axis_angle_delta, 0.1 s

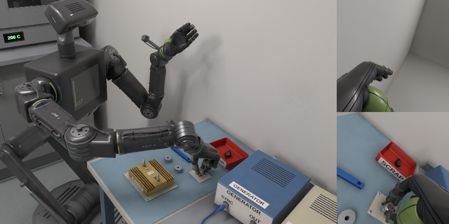R 633 -71 30, 0 0 -100, 47 88 0, 14, tips 15 32 124, 23 60 125, 6 62 125, -10 40 64, -21 39 57. L 418 145 393, 45 -83 33, -48 -53 -69, 96, tips 15 12 123, 21 -106 124, 4 -106 125, -13 -107 122, -28 -104 102. Base. Camera 861 -874 756, -35 78 -52, 90 44 5

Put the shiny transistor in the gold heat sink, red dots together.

right position: 0.0 0.0 0.0; gripper: 0.0; thumb: 0.2 1.0 -0.2; index: 0.0 -0.5 -0.1; middle: 0.0 -0.5 -0.2; ring: 0.0 0.0 -0.3; little: 0.0 0.0 -0.2
left position: 0.0 0.0 0.0; thumb: 0.0 0.0 0.0; index: 0.0 0.0 0.0; middle: 0.0 0.0 0.0; ring: 0.0 0.0 0.0
base: 0.0 0.0 0.0
